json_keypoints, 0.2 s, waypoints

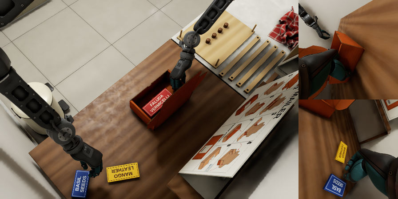R 330 -483 98, 18 -35 -92, 69 71 -13, 10, tips 15 34 124, 21 60 125, 4 59 126, -12 58 122. L 206 35 21, 57 4 -82, -10 99 -2, 3, tips 14 -44 122, 21 -63 124, 4 -62 124, -13 -62 121. Base. Camera 580 -443 1079, -34 27 -90, 53 84 5
{"right": {"points": [307.6, -440.7, 208.0, 319.4, -493.3, 99.7, 339.9, -472.0, 95.7], "thumb": [15.5, 34.4, 124.5], "index": [21.3, 59.7, 125.2], "middle": [3.8, 58.6, 125.7], "ring": [-12.5, 58.4, 122.0]}, "left": {"points": [137.9, 30.4, 119.4, 204.8, 46.6, 20.5, 207.1, 23.4, 20.9], "thumb": [13.8, -44.4, 122.4], "index": [21.3, -62.9, 123.9], "middle": [4.2, -62.3, 124.1], "ring": [-12.6, -61.6, 121.1]}, "base": [0.0, 0.0, 0.000]}

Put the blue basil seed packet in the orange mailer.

{"right": {"points": [310.1, -448.4, 204.6, 299.2, -519.0, 98.3, 361.8, -456.0, 87.7], "thumb": [15.4, 0.2, 124.5], "index": [21.3, 93.4, 125.3], "middle": [3.8, 89.7, 125.8], "ring": [-12.5, 91.1, 121.6]}, "left": {"points": [137.3, 30.1, 118.3, 204.6, 44.8, 19.6, 206.6, 24.9, 20.0], "thumb": [19.7, -77.4, 102.4], "index": [20.0, -44.4, 117.1], "middle": [4.1, -52.7, 120.0], "ring": [-12.2, -56.5, 119.2]}}
